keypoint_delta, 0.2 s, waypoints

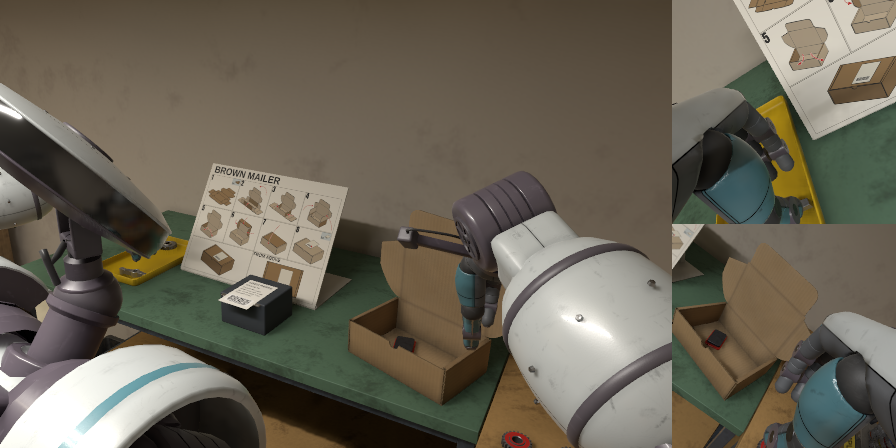R 207 385 668, 4 99 13, 34 -14 93, 36, tips 21 30 153, 30 86 155, 6 86 155. L -470 549 1269, 2 100 0, -37 1 -93, 29, tips 22 -33 153, 30 -83 154, 6 -83 154. Base. Camera 1470, 1 34 94, 100 -3 0

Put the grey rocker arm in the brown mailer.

R500500499498500496501499505t500500500i500500500m500500500 L498524508496500497499499506t500500500i500500500m500500500 B500500500
